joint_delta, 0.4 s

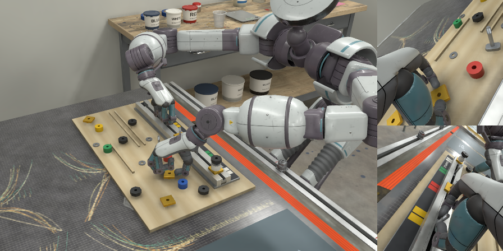R joints 117 49 -72 104 111 -71 -40, 696 -95 46, 0 4 -100, -3 100 4, 4, tips 24 40 134, 27 73 136, 9 56 78. L joints 142 51 -110 105 78 -44 31, 815 154 17, 5 -3 -100, -86 51 -6, 15, tips 24 -33 133, 26 -82 135, 9 -55 79. Torso joints 268. Base. Camera 1296 1041 806, -45 -73 -52, -85 52 1

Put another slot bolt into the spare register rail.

R498497502501497504502501t500500500i499501500m500499503 L499500500500499501500485t500496499i501506498m500500500 B500500500
